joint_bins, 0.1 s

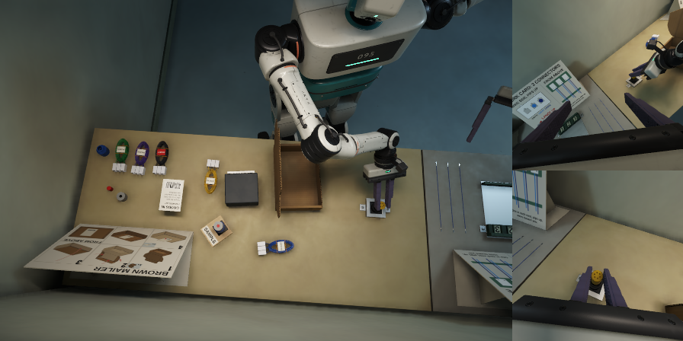R joints 89 -7 -123 90 -138 75 121, 527 55 83, 72 -4 -70, -6 -100 -1, 27. L joints 48 105 -45 124 -66 38 -37, 461 342 320, 65 -42 -64, -69 -68 -26, 128. Torso joints 396. Base. Camera 601 -433 1256, -25 7 -96, 25 97 1

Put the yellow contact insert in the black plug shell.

127 128 127 127 127 127 128 0 128 128 128 128 128 128 128 255 128 128 128 128
